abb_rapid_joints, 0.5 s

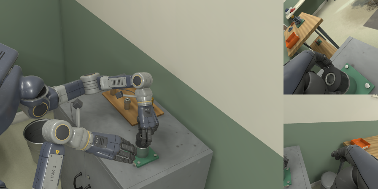R joints 29 93 -40 106 67 -97 74, 474 -40 277, 17 50 -85, 98 -2 18, 96, tips 15 -12 123, 21 106 124, 4 106 125, -13 107 122, -28 104 102. L joints 51 85 -63 76 103 -87 -39, 534 229 103, 0 0 -100, -42 91 0, 50, tips 16 -14 124, 24 -79 125, 6 -79 125, -10 -42 56, -22 -41 51. Torso joints 494. Base. Camera 630 -848 1079, -9 81 -58, 99 15 6
T_ROB_R: MoveAbsJ [29.3,93.1,-39.9,106.1,66.6,-96.9,74.3], vmax, fine, tool0;
T_ROB_R: g_MoveTo 96.0;
T_ROB_R: Set_thumb [14.9,-12.0,123.1];
T_ROB_R: Set_index [21.1,105.6,124.2];
T_ROB_R: Set_middle [3.9,106.3,125.3];
T_ROB_R: Set_ring [-12.6,106.7,121.6];
T_ROB_R: Set_little [-28.2,104.4,102.2];
T_ROB_L: MoveAbsJ [51.4,85.3,-62.8,76.5,102.8,-86.8,-38.7], vmax, fine, tool0;
T_ROB_L: g_MoveTo 50.1;
T_ROB_L: Set_thumb [15.5,-13.9,124.4];
T_ROB_L: Set_index [23.6,-79.1,125.2];
T_ROB_L: Set_middle [6.2,-78.9,125.4];
T_ROB_L: Set_ring [-10.2,-42.4,56.1];
T_ROB_L: Set_little [-21.8,-41.4,51.0];
Set_torso [493.9];
Set_base [0.0,0.0,0.0];

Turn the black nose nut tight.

T_ROB_R: MoveAbsJ [29.3,93.0,-39.9,106.3,66.5,-96.9,74.3], vmax, fine, tool0;
T_ROB_L: MoveAbsJ [34.9,90.9,-65.5,47.8,113.2,-112.7,-89.2], vmax, fine, tool0;
T_ROB_L: g_MoveTo 35.1;
T_ROB_L: Set_thumb [14.8,-29.1,122.3];
T_ROB_L: Set_index [22.9,-71.7,124.8];
T_ROB_L: Set_middle [6.7,-71.2,123.9];
T_ROB_L: Set_ring [-10.3,-42.5,55.9];
T_ROB_L: Set_little [-21.5,-41.4,50.9];
